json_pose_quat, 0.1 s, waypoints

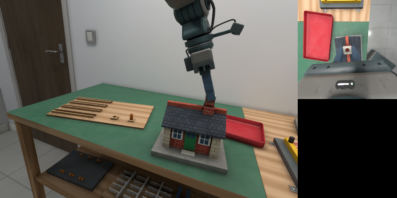R 728 -21 179, 23 -27 -94, -76 -65 0, 26. Camera 361 -291 305, 50 80 -33, 85 -52 5
{"arm": {"position": [0.728, -0.021, 0.179], "rotation": [0.074, 0.893, -0.414, 0.162], "gripper": 0.026}}

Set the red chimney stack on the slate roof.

{"arm": {"position": [0.728, -0.021, 0.174], "rotation": [0.076, 0.893, -0.413, 0.159], "gripper": 0.024}}
